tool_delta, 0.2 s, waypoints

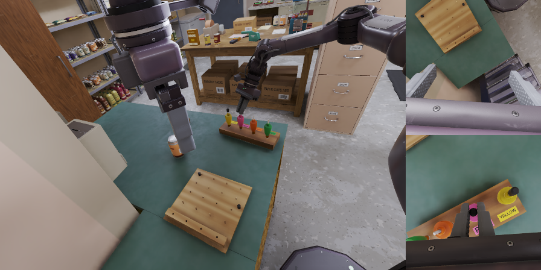R 97 514 752, -44 86 -26, -51 0 86, 11. L -74 164 235, 0 100 0, 39 0 -92, 110. Base. Camera 677, -11 64 76, 99 17 0

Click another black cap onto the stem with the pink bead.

R497500506499499501511 L500500500500500500500 B500500500
